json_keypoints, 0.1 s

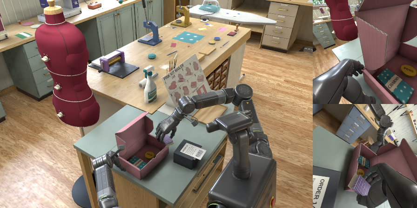R 512 -133 947, 18 -7 -98, 37 93 0, 42, tips 15 17 124, 21 74 125, 4 74 125, -12 70 122, -28 70 109. L 636 99 886, -20 -46 -86, -92 40 0, 74, tips 15 -2 124, 21 -91 125, 4 -91 125, -13 -91 122, -28 -93 108. Base. Camera -92 731 1920, 50 -65 -58, -80 -60 -2
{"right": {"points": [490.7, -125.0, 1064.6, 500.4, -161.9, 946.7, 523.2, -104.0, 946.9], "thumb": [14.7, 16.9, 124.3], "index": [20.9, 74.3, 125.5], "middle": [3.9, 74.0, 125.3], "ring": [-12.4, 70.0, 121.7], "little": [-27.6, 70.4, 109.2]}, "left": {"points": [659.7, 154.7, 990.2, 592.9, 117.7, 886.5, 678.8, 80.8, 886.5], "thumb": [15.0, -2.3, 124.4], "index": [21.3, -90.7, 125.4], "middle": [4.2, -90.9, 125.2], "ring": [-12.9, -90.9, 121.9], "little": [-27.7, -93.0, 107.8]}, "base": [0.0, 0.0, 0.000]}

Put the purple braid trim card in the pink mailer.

{"right": {"points": [494.1, -66.7, 1064.5, 510.4, -94.2, 946.4, 522.4, -48.0, 947.0], "thumb": [14.6, 31.9, 121.6], "index": [20.8, 66.3, 124.3], "middle": [4.2, 68.8, 124.3], "ring": [-12.3, 69.0, 121.6], "little": [-27.7, 71.1, 109.2]}, "left": {"points": [659.5, 155.1, 989.9, 592.8, 118.1, 886.2, 678.4, 81.2, 886.2], "index": [21.3, -90.9, 125.4], "middle": [4.2, -91.1, 125.2], "ring": [-12.9, -90.4, 121.9], "little": [-27.7, -93.0, 108.1]}, "base": [0.1, 0.0, 0.000]}
